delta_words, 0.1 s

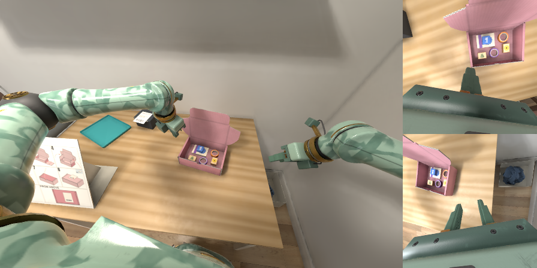R 270 408 261, -29 89 36, 96 25 15, 36. L -107 405 381, 7 97 22, 78 8 -62, 0. Base. Head 18 47. Camera 616, 0 73 68, 100 0 0

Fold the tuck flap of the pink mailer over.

R left 22 away 22 tipaway 11 ccw 18 tipleft 3 L right 34 up 26 away 3 tipaway 5 cw 21 B500500500 E499500
